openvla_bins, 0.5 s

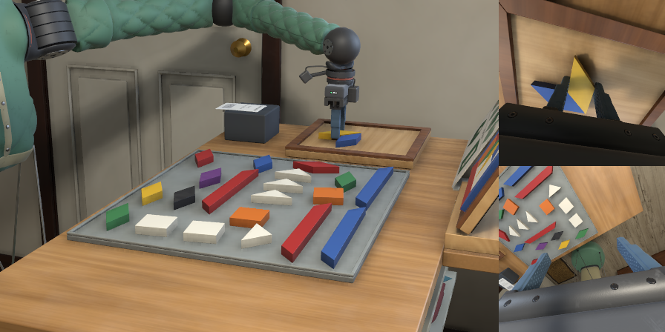R -165 -293 1162, 0 96 29, -63 22 -74, 110. L 216 -86 1873, -1 95 30, 34 -28 90, 39. Camera 508, 0 -96 -29

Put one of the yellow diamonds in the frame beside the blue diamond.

128 128 128 128 128 128 255 128 129 128 128 128 128 126
